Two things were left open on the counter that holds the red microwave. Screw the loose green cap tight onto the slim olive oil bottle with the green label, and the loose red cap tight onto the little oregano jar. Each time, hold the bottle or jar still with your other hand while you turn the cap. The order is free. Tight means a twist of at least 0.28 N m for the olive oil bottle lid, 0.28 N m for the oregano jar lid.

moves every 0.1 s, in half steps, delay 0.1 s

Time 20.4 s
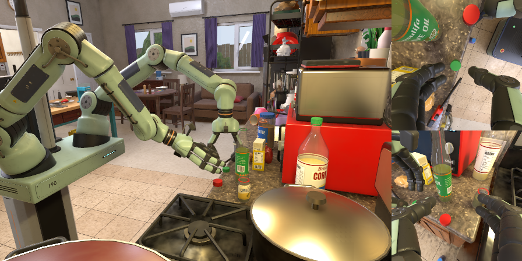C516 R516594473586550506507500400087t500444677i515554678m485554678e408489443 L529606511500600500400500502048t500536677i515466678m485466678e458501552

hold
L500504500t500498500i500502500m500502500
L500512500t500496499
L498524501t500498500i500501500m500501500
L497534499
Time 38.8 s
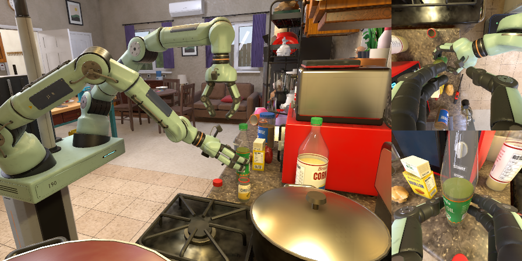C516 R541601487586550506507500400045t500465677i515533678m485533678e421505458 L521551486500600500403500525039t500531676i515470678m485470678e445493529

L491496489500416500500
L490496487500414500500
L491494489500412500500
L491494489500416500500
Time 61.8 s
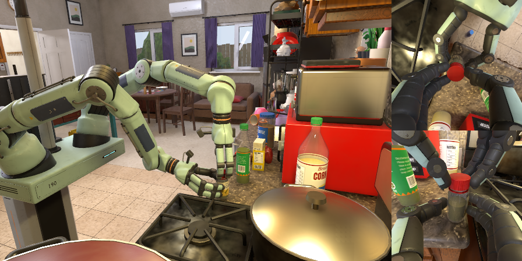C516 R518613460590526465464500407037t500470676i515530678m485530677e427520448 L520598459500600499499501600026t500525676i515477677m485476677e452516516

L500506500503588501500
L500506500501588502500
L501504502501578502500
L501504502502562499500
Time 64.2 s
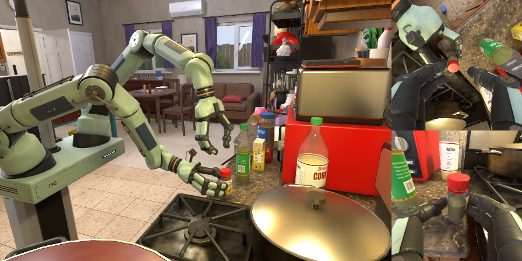C516 R522611458590526465464500407037t500469677i515529677m485530677e426519447 L518577468524596484579490561045t500535676i515467678m485467678e444487540

R535496485 L484466546480500474500
R541498483 L482470551480500474500
R543498484 L478474552480502474500
R546504485 L479484554480502474500
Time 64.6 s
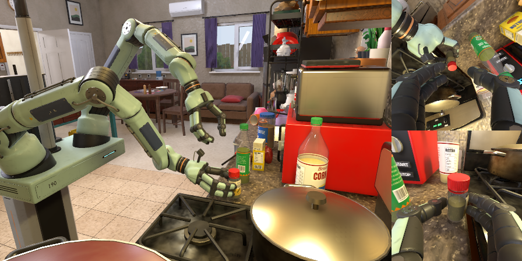C516 R530611455590526465464500407037t500469677i515529677m485530677e427521447 L515569477542586471576484563045t500535676i515467678m485467678e433474556

R538508487 L483494542485500480500
R523510493 L488498524491500489500
R511506495
R502506499 L499500503
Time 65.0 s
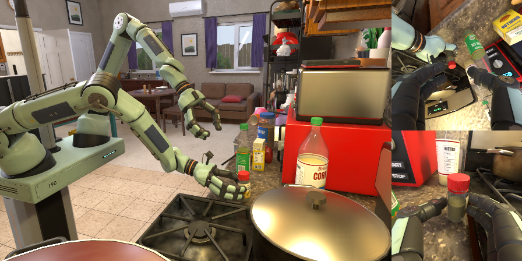C516 R537613453590526465464500407037t500469677i515529677m485530677e428525447 L512568485552577463574480564045t500535676i515467678m485467678e423466563

R500504500
hold
hold
Rt500522493i500485496m500485497
R500502500t500509498i500493499m500494499
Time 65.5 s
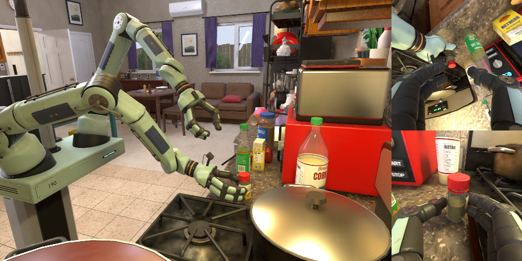C516 R537613453590526465464500407037t500469677i515529677m485530677e428526446 L512568485552577463574480564045t500535676i515467678m485467678e422466563

Rt500499500i500499500m500500499
Ri500500499m500500499
Rt500499500m500501500
R498500501i500501499
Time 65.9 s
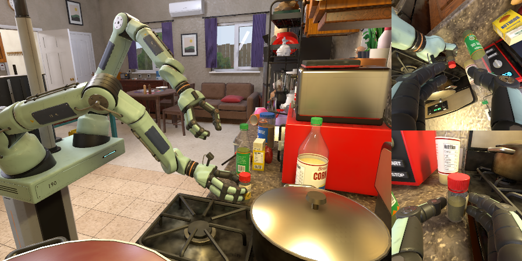C516 R537613453590526465464500407041t500467677i515531678m485531677e428526446 L512568485552577463574480564045t500535676i515467678m485467678e422466563

R491496504t500498499i500502500m500502500
R482492508t500493499i500506500m500506500
R469490513t500490500i500509501m500510501
R457488516t500493500m500507501
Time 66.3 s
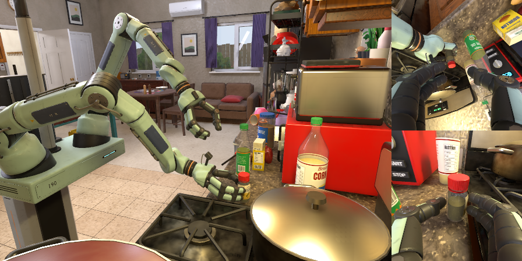C516 R535613454590526465464500407046t500464676i515533677m485534677e428524446 L512568485552577463574480564045t500535676i515467678m485467678e422466563

R448480520
R443472524
R437462526
R435454525
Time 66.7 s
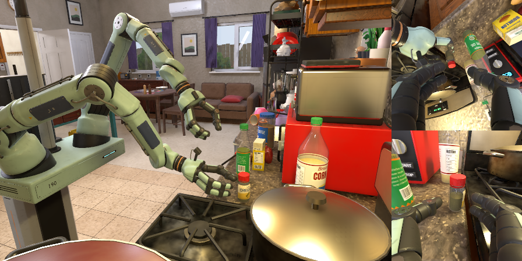C516 R524609458590526466465500407060t500458676i515540678m485541678e426517446 L512568485552577463574480564045t500535676i515467678m485467678e422466563

R438450523
R446452520
R461462516
R474476511
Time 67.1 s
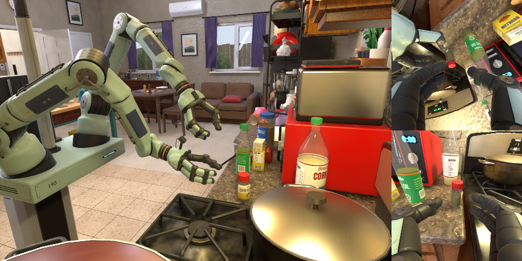C516 R511599463590526466465500406060t500457676i515541678m485541678e420506447 L512568485552577463574480564045t500535676i515467678m485467678e422466563

R487488505
hold
hold
hold
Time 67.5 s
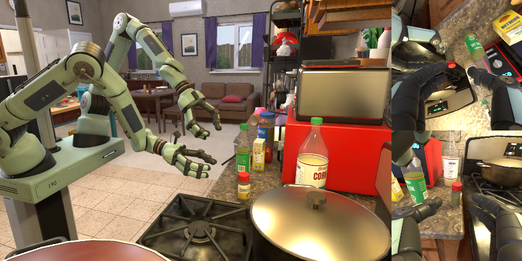C516 R507596464590526465464500407060t500457676i515541678m485541678e419503448 L512568485552577463574480564045t500535676i515467678m485467678e422466563

hold
hold
hold
hold
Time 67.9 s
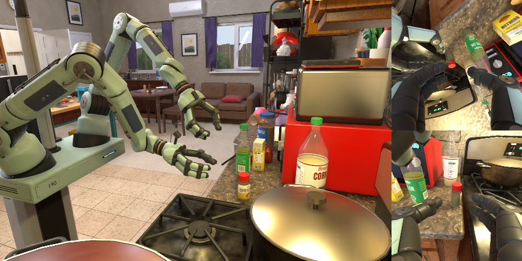C516 R507596464590526465464500407060t500457676i515541678m485541678e419503448 L512568485552577463574480564045t500535676i515467678m485467678e422466563

hold
hold
